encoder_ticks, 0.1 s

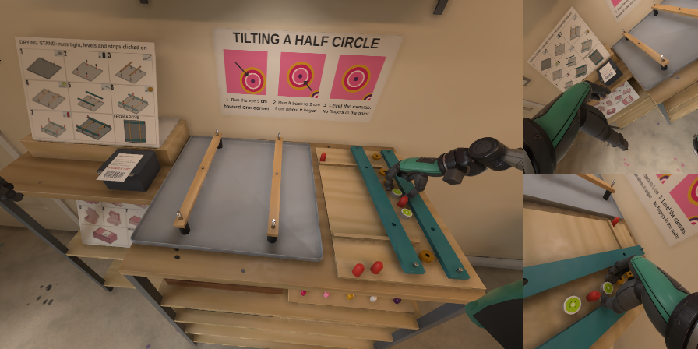R joints 51 94 -69 87 123 -36 -46, 436 -533 30, 0 0 -100, 94 35 0, 32, tips 15 23 124, 24 70 125, 6 70 125, -10 40 66, -22 40 60. L joints 57 105 -44 130 98 -54 9, 398 323 218, 0 -1 -100, -93 37 0, 96, tips 15 12 123, 21 -106 124, 4 -106 125, -13 -107 122, -28 -104 102. Torso joints 280. Base. Head -15 38. Camera 121 -23 491, 70 -20 -68, -26 -97 2
2624,3119,1260,3039,3442,1636,1525,32,15,23,124,24,70,125,6,70,125,-10,40,66,-22,40,60,2696,3239,1546,3522,3161,1431,2148,96,15,12,123,21,-106,124,4,-106,125,-13,-107,122,-28,-104,102,280,0,0,2048,1876,2480

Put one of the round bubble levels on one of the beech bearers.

2621,3118,1257,3040,3444,1642,1522,32,15,24,124,24,70,125,6,70,125,-10,40,66,-21,39,60,2696,3240,1546,3522,3161,1432,2147,96,15,12,123,21,-106,124,4,-106,125,-13,-107,122,-28,-104,102,280,0,0,2048,1875,2480
